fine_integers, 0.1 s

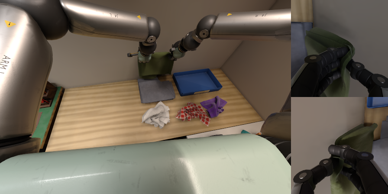R 710 -245 1066, 66 6 -75, -74 -6 -66, 3, tips 0 -9 143, 23 -9 141, 0 11 147, -23 3 146. L 690 -39 1071, 67 6 -74, 74 5 67, 3, tips 0 18 144, 23 5 144, 0 -3 146, -23 1 144. Base. Head -5 58. Camera 125 -8 1483, 52 -4 -85, -9 -100 0
70952,-24498,106648,-18638,17110,-6506,272,0,-917,14313,2303,-895,14102,0,1125,14733,-2303,281,14574,69018,-3865,107097,17419,18691,7319,333,0,1763,14368,2303,482,14404,0,-340,14620,-2303,66,14450,0,0,0,-863,10139

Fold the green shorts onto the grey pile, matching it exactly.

71000,-24545,106717,-18598,17126,-6530,0,0,1197,13104,2303,-1153,13975,0,-627,13999,-2303,-901,14027,69039,-3757,107060,17397,18695,7329,0,0,-584,13225,2303,1397,13865,0,1160,13878,-2303,1011,13941,16,2,2,-859,10137
